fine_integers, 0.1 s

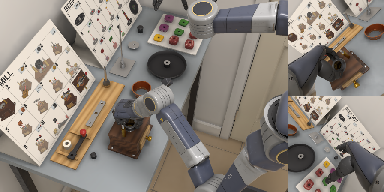R 556 -400 215, 1 0 -100, 94 35 1, 96, tips 15 -12 123, 21 106 124, 4 106 125, -13 107 122, -28 104 102. L 524 83 98, 1 0 -100, -99 17 -1, 40, tips 15 -19 124, 24 -74 125, 6 -74 125, -10 -43 56, -22 -42 51. Base. Camera 193 744 1127, 25 -59 -77, -93 -38 -1
55566,-39964,21516,17923,25724,53,9600,1497,-1208,12305,2110,10567,12423,396,10634,12532,-1253,10671,12162,-2814,10437,10222,52357,8253,9832,-20183,23977,-30,4047,1541,-1862,12432,2416,-7402,12544,637,-7417,12541,-995,-4346,5563,-2186,-4189,5092,0,0,0

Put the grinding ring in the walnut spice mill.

55566,-39967,21515,17926,25729,45,9600,1492,-1200,12307,2112,10562,12425,393,10631,12533,-1256,10666,12164,-2815,10434,10224,52350,8260,9853,-20180,23972,-30,2599,1641,-2862,12232,2316,-6802,12444,638,-6917,12341,-1007,-4374,5543,-2148,-4188,5092,16,-24,-3
